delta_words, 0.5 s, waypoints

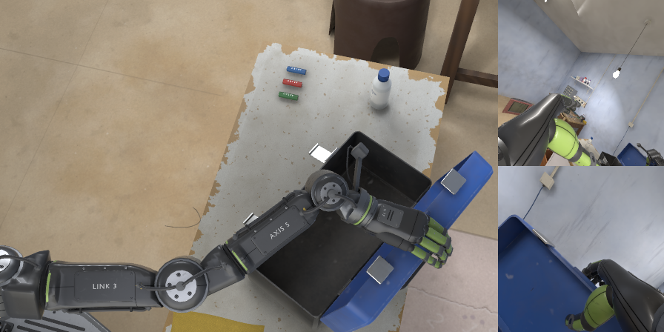R 248 1299 537, 44 88 -17, 82 -47 -33, 70, tips 15 4 124, 21 89 126, 4 90 125, -12 90 122, -28 92 108. L -674 1113 901, 95 13 -28, -31 37 -88, 96, tips 15 12 123, 21 -106 124, 4 -106 125, -13 -107 122, -28 -104 102. Camera 1586, -5 88 48, 100 5 0

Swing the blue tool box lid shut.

R left 39 up 16 away 34 tipnear 2 cw 1 tipright 4 open 1t500500500i500500500m500500500r500500500l500501500 L right 0 tipaway 0
